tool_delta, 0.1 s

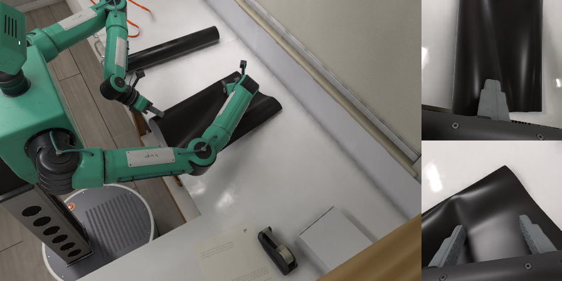R 94 1118 1061, -15 73 66, 97 0 22, 78. L -203 1040 859, 69 72 3, 50 -45 -74, 0. Camera 1134, -1 82 58, 100 1 0

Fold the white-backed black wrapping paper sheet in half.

R495499506500499500501 L485472522500500500501
